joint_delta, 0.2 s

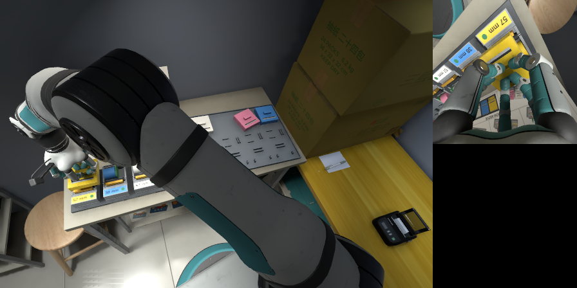R joints -31 57 75 0 49 42, 612 328 124, -1 -1 -100, 98 -21 -1, 11, tips 0 -13 146, 22 -8 146, 8 11 146, -8 11 146, -24 -8 146. Torso joints 842. Base. Camera 148 174 815, 44 -34 -83, -49 -87 10

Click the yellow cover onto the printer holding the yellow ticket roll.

R487517475503506511489t500515490i479506488m493482488r507482489l522506488 B500500500
